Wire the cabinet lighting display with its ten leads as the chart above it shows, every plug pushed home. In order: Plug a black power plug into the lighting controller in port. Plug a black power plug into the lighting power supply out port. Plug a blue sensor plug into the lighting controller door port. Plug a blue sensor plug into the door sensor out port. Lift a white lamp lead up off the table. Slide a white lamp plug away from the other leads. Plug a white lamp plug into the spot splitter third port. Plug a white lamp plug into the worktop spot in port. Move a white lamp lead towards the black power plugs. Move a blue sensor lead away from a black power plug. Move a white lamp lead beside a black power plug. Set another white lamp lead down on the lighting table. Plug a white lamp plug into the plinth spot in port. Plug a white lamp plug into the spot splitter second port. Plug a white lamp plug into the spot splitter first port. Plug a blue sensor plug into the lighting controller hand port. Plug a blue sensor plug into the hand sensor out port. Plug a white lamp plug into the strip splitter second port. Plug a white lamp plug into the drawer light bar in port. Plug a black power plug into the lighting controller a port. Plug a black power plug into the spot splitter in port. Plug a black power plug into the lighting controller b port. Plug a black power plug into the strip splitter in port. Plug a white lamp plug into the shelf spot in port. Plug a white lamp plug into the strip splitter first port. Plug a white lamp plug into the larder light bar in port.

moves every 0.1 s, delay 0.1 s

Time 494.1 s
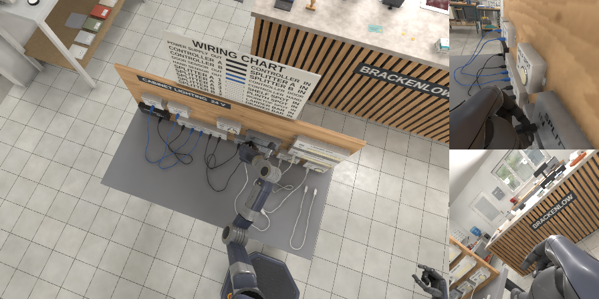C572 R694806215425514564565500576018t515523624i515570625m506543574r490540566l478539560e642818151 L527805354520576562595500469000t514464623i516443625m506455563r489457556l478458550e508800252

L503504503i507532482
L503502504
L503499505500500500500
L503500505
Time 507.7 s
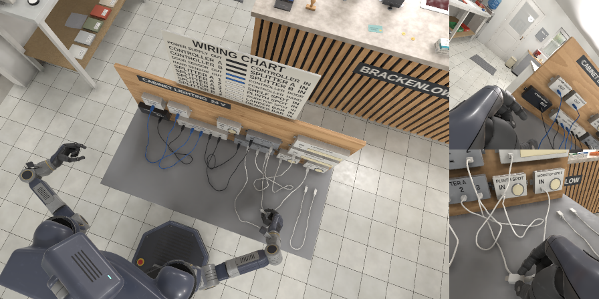C572 R546841279461577550579500562000t513536623i516557624m507545563r490541556l478541551e476822210 L331806346599515501501500400019t515477624i515429625m506457574r490460566l479461560e330818263

R485467515500511501500
R475473527500513500500
R471476534501514500500r500501499
R470478536501514500500
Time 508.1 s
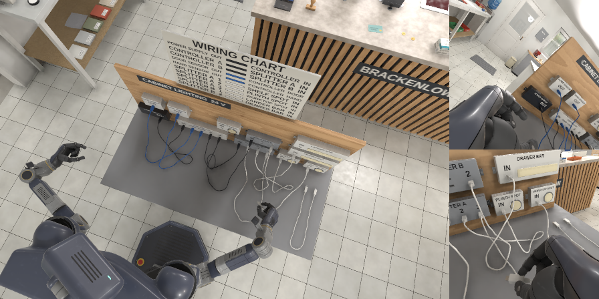C572 R537828290471577557589500546000t513536623i516557625m507545562r490542556l478542551e468824213 L331806346599515501501500400019t515477624i515429625m506457574r490460566l479461560e330818263

R469480536500513500500
R470481535500513501500
R470481535500514501500e511499503
R470481536501514500500e521497507
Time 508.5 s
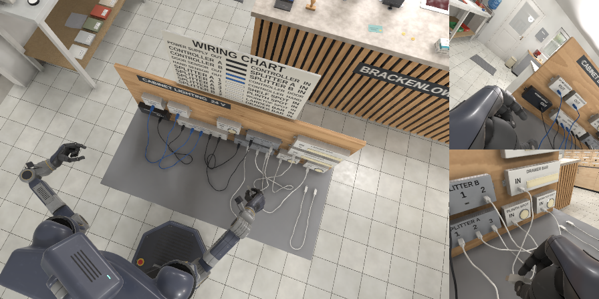C572 R524820306482577561596501527000t513536623i516557625m507545562r490543556l478542551e468824214 L331806346599514501501500400019t515477624i515429625m506457574r490460566l479461560e330818263

R471481536501514500500
R470482536500514500500
R470482536500514500500
R471482536501514500500
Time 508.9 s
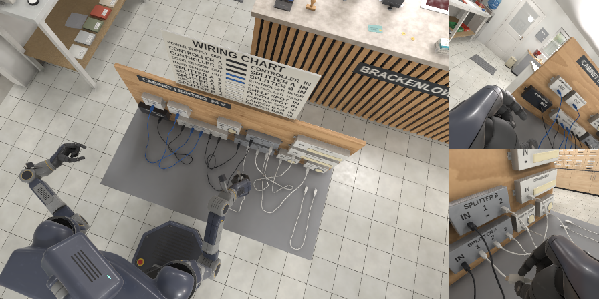C572 R511812323496577564600500506000t513536623i516557625m507545562r490543556l478542551e482820225 L331806346599514501501500400019t515477624i515429625m506457574r490460566l479461560e330818263

R471482537501514500500
R471482537500514501500
R471482538500514501500e505469562
R471482538500514500500e495466560
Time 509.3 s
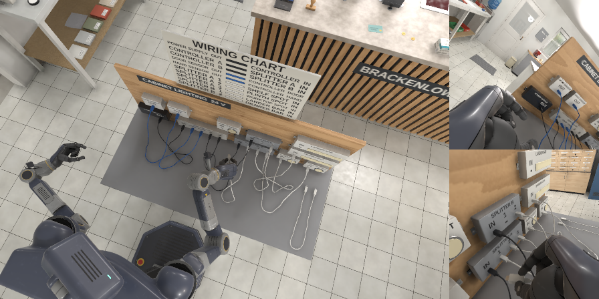C572 R499804340510577563599500484000t513536623i516557625m507545562r490543556l478542551e488809250 L331806346599515501501500400019t515477624i515429625m506457574r490460566l479461560e330818263

R473483538500513500500e485466556
R477485537501512500500e479466549
R485489533501509500500
R494493527500506501500
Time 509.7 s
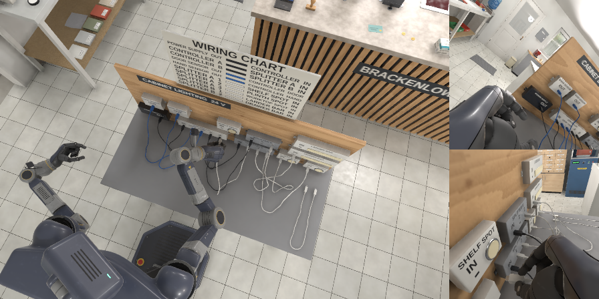C572 R490798357522576561594499466000t513536623i516557625m507545562r490543556l478542551e481795271 L331806346599514501501500400019t515477624i515429625m506457574r490460566l479461560e330818262

R501498519
R504500513
R504500506
hold
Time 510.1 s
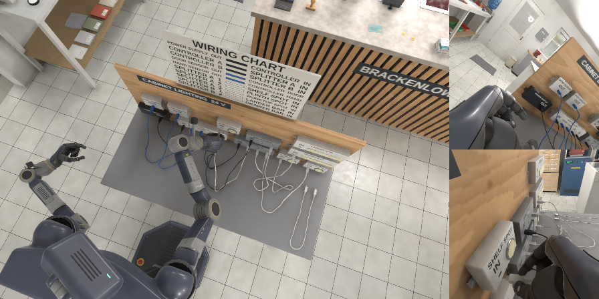C572 R490798363523577560593500464000t513536623i516557625m507545562r490543556l478542551e478790276 L331806346599514501501500400019t515477624i515429625m506457574r490460566l479461560e330818262

hold
hold
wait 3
R502500498
hold
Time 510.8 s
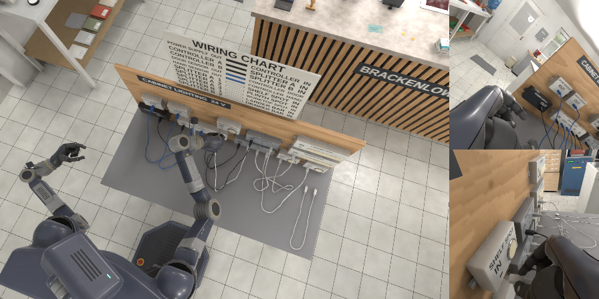C572 R490798363523577560593500465000t513536623i516557625m507545562r490543556l478542551e478790276 L331806346599514501501500400019t515477624i515429625m506457574r490460566l479461560e330818262

hold
hold
R500499500501505500500
R500499502502508501500
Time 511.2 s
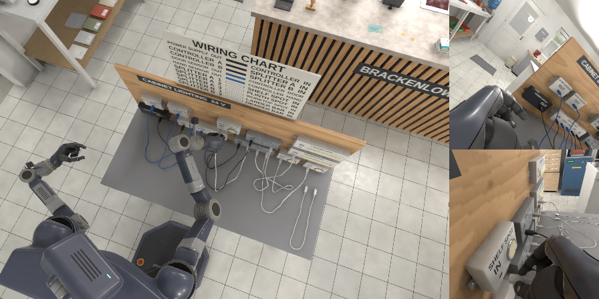C572 R491798364524576560592500462000t513536623i516557625m507545562r490543556l478542551e478790276 L331806346599514501501500400019t515477624i515429625m506457574r490460566l479461560e330818262

R500498503503509502500
R501499502502509502500
R502499501501506501500
R502499501
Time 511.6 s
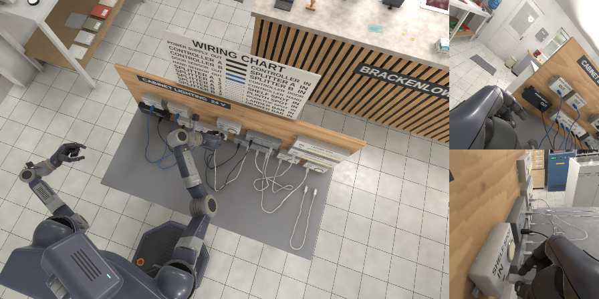C572 R491798365530575559587504451000t513536623i516557625m507545562r490543556l478542551e474786280 L331806346599514501501500400019t515477624i515429625m506457574r490460566l479461560e330818262

R502499501
R502499501
R501499502
R501499502
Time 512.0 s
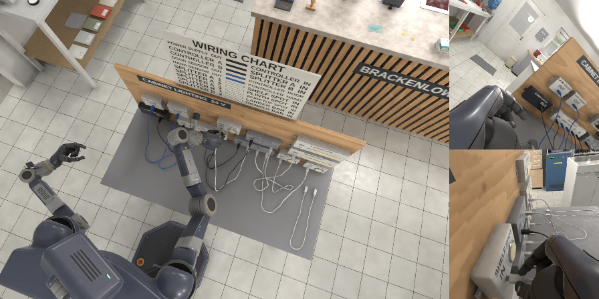C572 R491797366530575559587504451000t513536623i516557625m507545562r490543556l478542551e474785280 L331806345599514501501500400019t515477624i515429625m506457574r490460566l479461560e330818262

R501500503501501500500
R501500503
R501500503500501500500
hold
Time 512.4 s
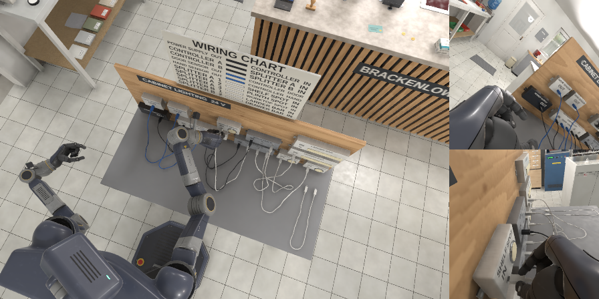C572 R491797367531575558586504449000t512536623i516558625m507545562r490543556l478542551e473784281 L331806345599514501501500400019t515477624i515429625m506457574r490460566l479461560e330818262

hold
R501501502
hold
R501501503501500500500t507522491i505476488r500501500
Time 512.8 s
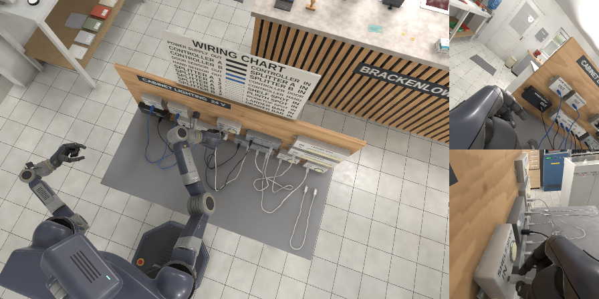C572 R491797367531575558586504449000t512536623i516558625m507545562r490543556l478542551e473784281 L331806345599514501501500400019t515477624i515429625m506457574r490460566l479461560e330818263

R501501505502502500500
R501501506
R501501506501501500500
hold
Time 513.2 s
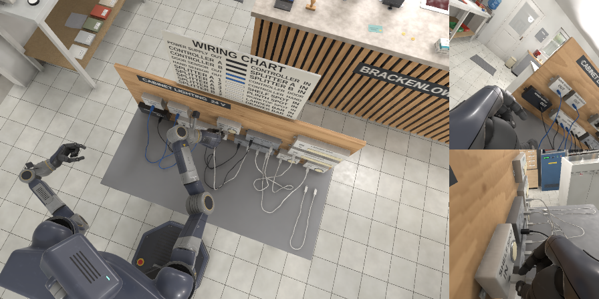C572 R491797367533575558584504447000t512537623i516558625m507545562r490543556l478542551e471783282 L331806345599514501501500400019t515477624i515429625m506457574r490460566l479461560e330818263

hold
R502501505
hold
Rt508523490i505474487
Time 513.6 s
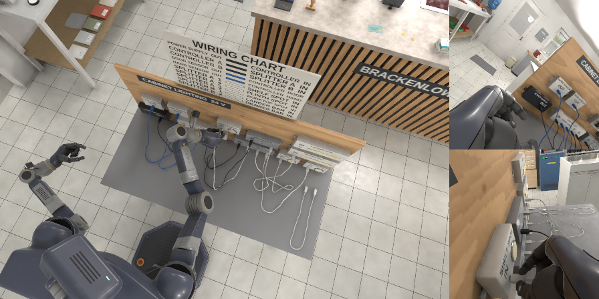C572 R491797367533575558584504446000t512537623i516558625m507545562r490543556l478542551e471782282 L331806345599514501501500400019t515477624i515429625m506457574r490460566l479461560e330818263

R502501505501498500500t509525489i506472486
R503500505502497499500
R503503506i506471485
R502505506501499500500
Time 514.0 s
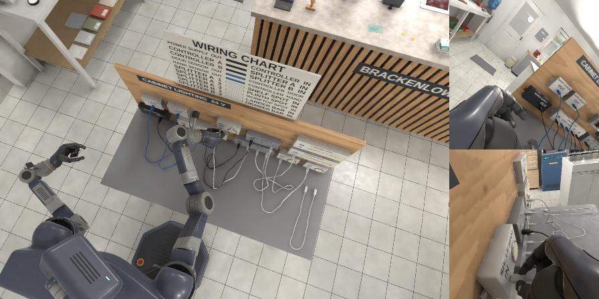C572 R491797368533574559585504448000t512537623i516558625m507545562r490543556l478542551e472783282 L331806345599514501501500400019t515477624i515429625m506457574r490460566l479461560e330818263

R502503507
R501499506
R501501506
R501503506
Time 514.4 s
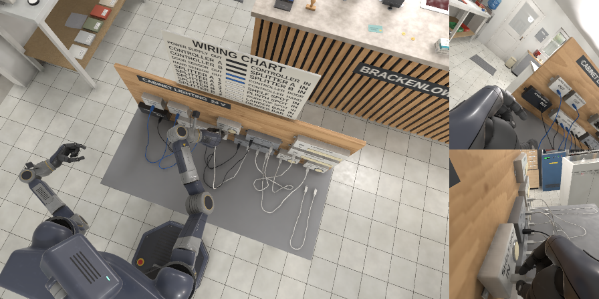C572 R491798368533574559585504447000t512538623i516558625m507545562r490543556l478542551e471783282 L331806345599514501501500400019t515477624i515429625m506457574r490460566l479461560e330818263

R502502506
R502501507
hold
Rt507526488i506472486
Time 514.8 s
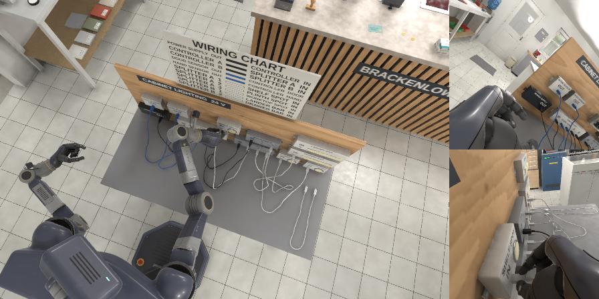C572 R491798368533574559585504447000t511538622i516559625m507545562r490543556l478542551e471782282 L331806345599514501501500400019t515477624i515429625m506457574r490460566l479461560e330818263

hold
hold
R503501503
R504500500t506519492i504477490
R504500498t502507498i501492498
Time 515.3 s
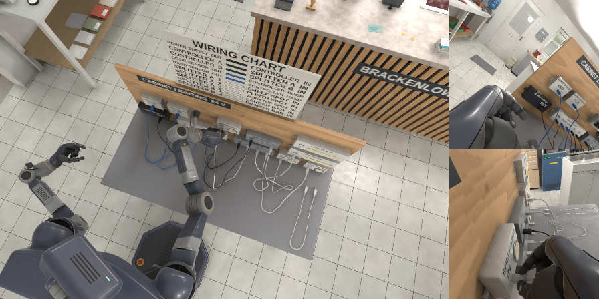C572 R491797368532574559585504448000t511538622i516559625m507545562r490543556l478542551e472783282 L331806345599514501501500400019t515477624i515429625m506457574r490460566l479461560e330818263

R504500497500500500500t500499500i500501500
Rt499498500i498502500
R503499496t500501500i499500500
R499494486t500501500i499501500
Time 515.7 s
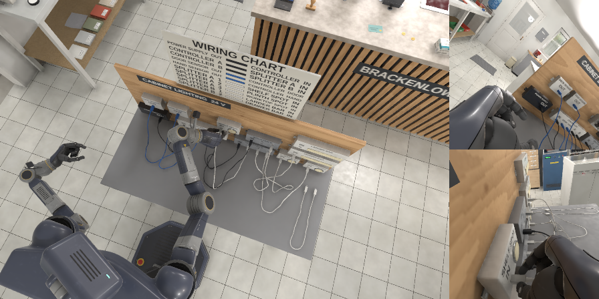C572 R492797368532574559585504448003t510535623i516560625m507545562r490543556l478542551e472784281 L331806346599514501501500400019t515477624i515429625m506457574r490460566l479461560e330818262

R494489475t501495500i499506500m500500501r500499501l500500501
R488491462t503490500i499509500m500499505r500498504l501498503e510518487
R487496455500498500500t504489501i500508500m500497506r500499503l501497504e501529480
R499503453i500505500m500499507r500498506l501498505e492539472
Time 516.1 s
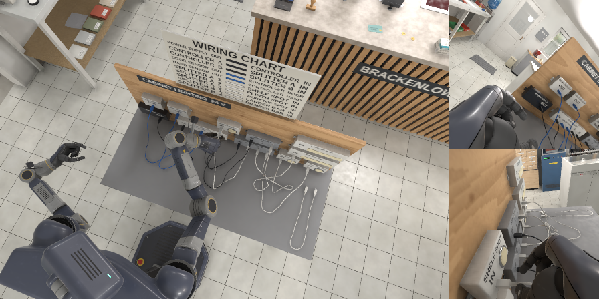C572 R488794356532574560586505449012t512528623i515567625m507544565r490542558l478541553e475793275 L331806346599514501501500400019t515477624i515429625m506457574r490460566l479461560e330818262

R514509455499499500500r500500504l500499504e492539467
R529514460499499499500m500501505r500499503l500500503e496535465
R538515466499498499500t501500500m500500502r500500502e504529464
R542516469m500500502r500500502l501500502
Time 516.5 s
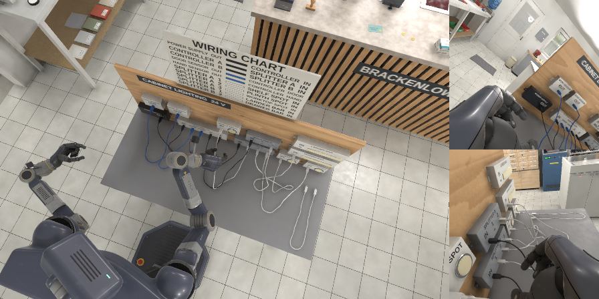C572 R496798338530574560587504451018t514523624i515570625m507543572r490541563l478539558e474809259 L331806346599514501501500400019t515477624i515429625m506457574r490460566l479461560e330818262

R543516472499499500500m499500502r500500502
R543516474499498500500r500500502
R544516476500498499500l500500501
R544516477500498499500
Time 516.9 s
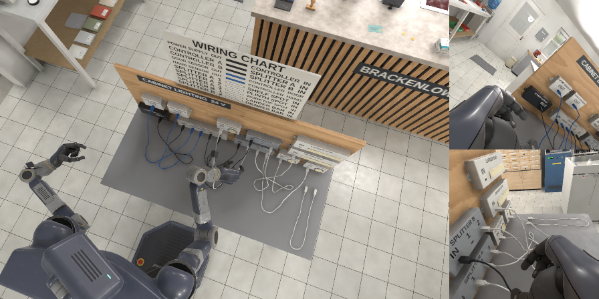C572 R512805327528575560589503454018t515523624i515570625m506543574r490541565l479539559e477815249 L331806346599514501501500400019t515477624i515429625m506457574r490460566l479461560e330818262

R545516477
R545515478499499500500
R545516479499498500500
R545516479500498499500
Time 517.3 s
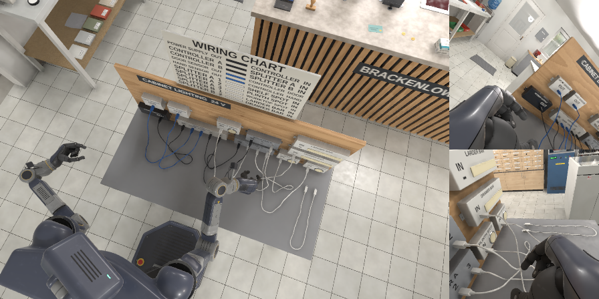C572 R534813317527576560590503456018t515523624i515570625m506543574r490541566l479539560e477819236 L331806346599514501501500400019t515477624i515429625m506457574r490460566l479461560e330818263

R545516479500498499500e504503485
R546516480
R546517480500498500500
R546517481499498500500
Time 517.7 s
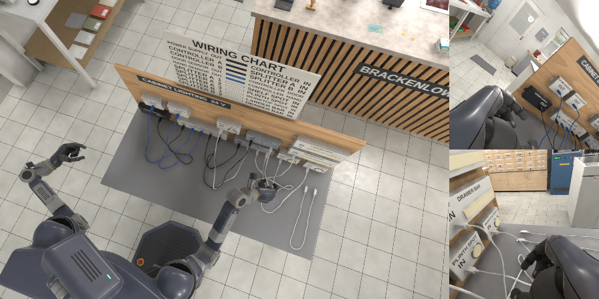C572 R554820308526576560591502459018t515524624i515570625m506543574r490541566l479539560e479820230 L331806346599514501501500400019t515477624i515429625m506457574r490460566l479461560e330818263

R546517481499498499500
R545517482500498499500
R546517484
R546519487500498500500
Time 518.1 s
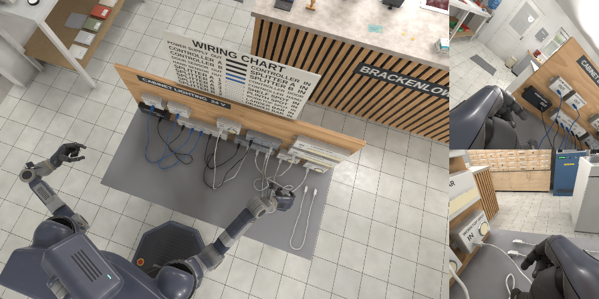C572 R574828300524576560593501462018t515524624i515570625m506543574r490541566l479539560e484819230 L331806346599514501501500400019t515477624i515429625m506457574r490460566l479461560e330818263

R545520490499498499500e525489501
R541521500499498499500
R534521511
R522517518
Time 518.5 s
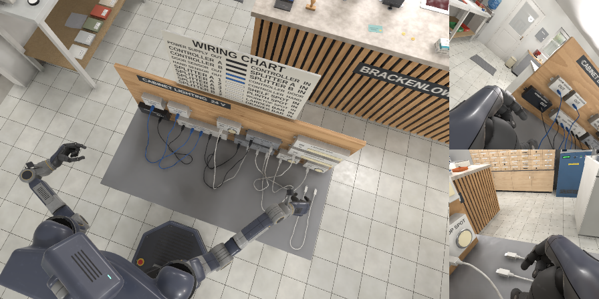C572 R593837298522577560594500465018t515524624i515570625m506543574r490541566l479539560e495813232 L331806345599515501501500400019t515477624i515429625m506457574r490460566l479461560e330818263

R511512520500499500500
R503505513
R500500504
R499499500
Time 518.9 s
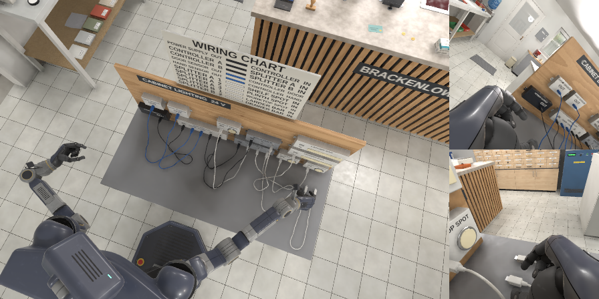C572 R598842305521577560594500466018t515524624i515570625m506543574r490541566l479539560e498810236 L331806346599515501501500400019t515477624i515429625m506457574r490460566l479461560e330818263

hold
hold
hold
R499499500
R499499501
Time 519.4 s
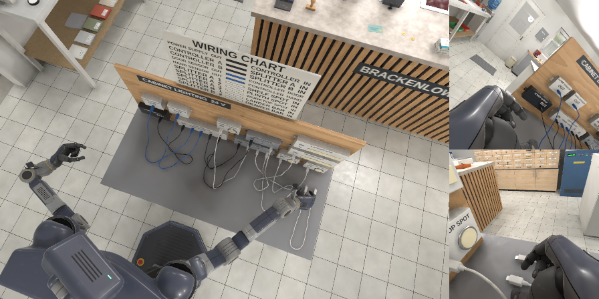C572 R598842305522577560594500466018t515524624i515570625m506543574r490541566l479539560e498810236 L331806346599515501501500400019t515477624i515429625m506457574r490460566l479461560e330818263

hold
R499499499
hold
hold
R504503500
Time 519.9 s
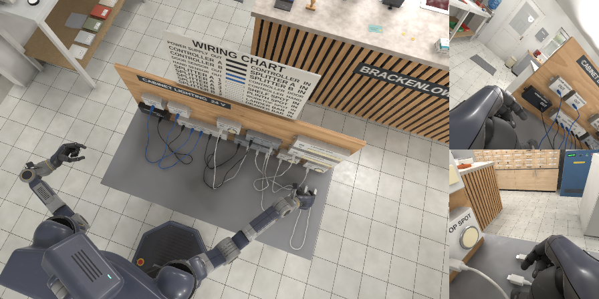C572 R597842305522577560594500466018t515524624i515570625m506543574r490541566l479539560e498810236 L331806346599515501501500400019t515477624i515429625m506457574r490460566l479461560e330818263

R508506501t500502500i500498500
R506509501t501505499i501495499m500501500l500500499
R502511500t500502500i500498500l500500499
R500509499t500503500i500497500
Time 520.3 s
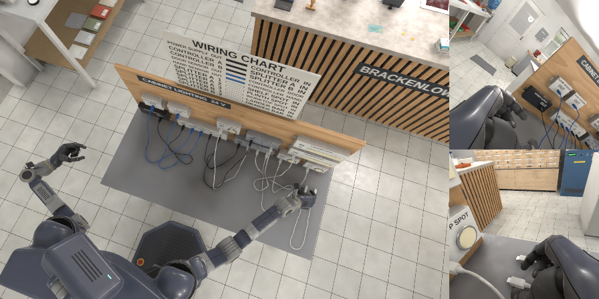C572 R600846306521577560594501466014t515526624i516568625m506543574r490541566l479539560e500808237 L331806346599515501501500400019t515477624i515429625m506457574r490460566l479461560e330818263

R499507498t501509498i501490498m500500498r500500498l500501498
Rt500500501i500499500m500500501r500500501l500500501
R499501499t501508498i501491498m500500499r500500499l501500499
Rt500509498i501491498m500500497r500500497l501500497
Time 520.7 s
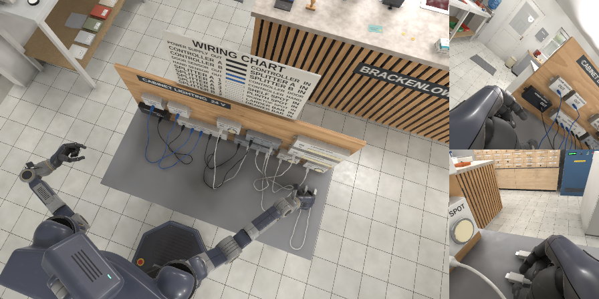C572 R600848306522577560594500466007t516531623i516563624m506543573r490541565l478539559e500808237 L331806345599515501501500400019t515477624i515429625m506457574r490460566l479461560e330818263

Rt501517495i502483495r500500497l501501497
Rm500500497r500500497l501500497
Rt500508498i501493498m500500497r500500497l500500498
Rm500500497l500500498
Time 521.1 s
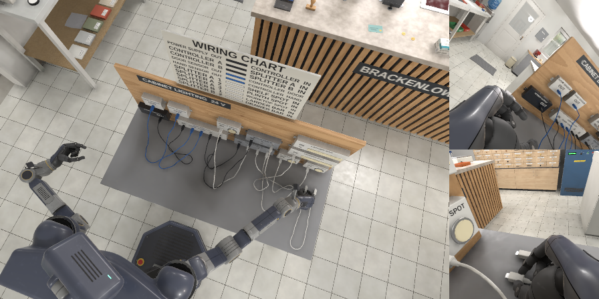C572 R600848306522577560594500466001t516535623i516558624m506544570r490541562l479539556e500808237 L331806346599515501501500400019t515477624i515429625m506457574r490460566l479461560e330818263

Ri501493498m500500497r500500497l500500498
Rt500509498i501491498m500500497r500501497l500501498
hold
Ri501491497m500500497l500501498
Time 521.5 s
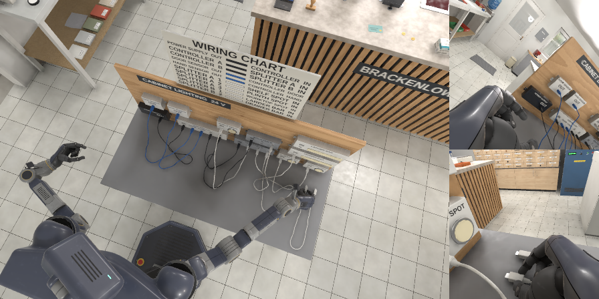C572 R600848306522577560594500466001t516535623i517559624m506544566r490541558l479540553e500808237 L331806346599515501501500400019t515477624i515429625m506457574r490460566l479461560e330818263

R500499499t501514495i502486494m500501498r499501498l500501499
R500491499t501516494i502484493m500501498l500501499
R499482497t501518494i502484494
R496474487t501510497i501491497m500501499r500501499l500501499
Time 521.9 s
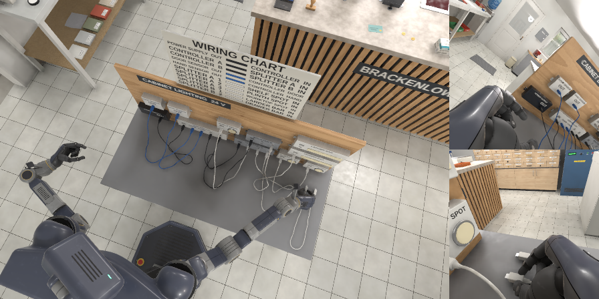C572 R600845306522577560594500466001t516535623i516558624m506545563r490542556l478541551e500808237 L332806346599515501501500400019t515477624i515429625m506457574r490460566l479461560e330818263

R490470479t501509497
R478468483t501510497i502489496
R467469492t501513496i502486495
R460471503500500500500t502516495i503484494
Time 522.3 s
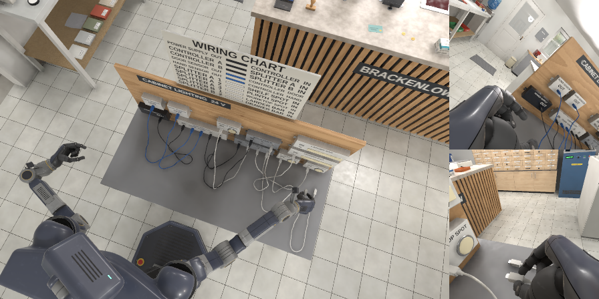C572 R591831299522577560594500466001t515535623i516558624m506546563r490543556l478542550e493814232 L331806345599515501501500400019t515477624i515429625m506457574r490460566l479461560e330818262

R457472512t502519493i503482493e485508498
R457473516t503521491i504480491
R457474517500500500500t503523490i504477489
R457475518
